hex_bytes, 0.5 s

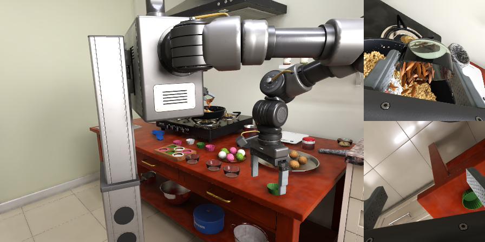R 244 335 635, 0 100 0, -33 0 94, 110. L 178 185 1543, 75 40 52, 65 -33 -68, 70. Base. Camera 451, -1 21 98, 100 4 0

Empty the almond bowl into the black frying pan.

8008008008008008000007CB7FF78E728B348C86B5800800800
